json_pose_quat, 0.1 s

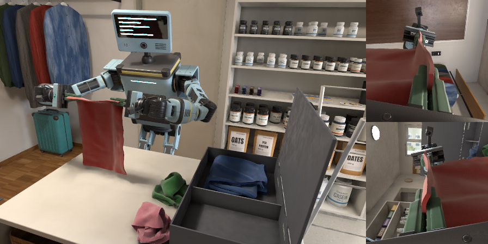R 590 -111 1175, 1 100 3, 28 3 -96, 3. L 595 83 1185, 0 -100 5, -26 5 96, 3. Base. Camera 1453 667 1467, -90 -28 -35, -31 95 4
{"right": {"position": [0.590, -0.111, 1.175], "rotation": [0.711, -0.688, -0.095, -0.105], "gripper": 0.003}, "left": {"position": [0.595, 0.083, 1.185], "rotation": [0.718, 0.683, -0.093, 0.096], "gripper": 0.003}, "base": [0.000, 0.000, 0.000]}

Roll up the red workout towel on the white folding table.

{"right": {"position": [0.597, -0.111, 1.174], "rotation": [0.720, -0.692, -0.037, -0.046], "gripper": 0.000}, "left": {"position": [0.602, 0.083, 1.184], "rotation": [0.727, 0.685, -0.035, 0.036], "gripper": 0.000}}
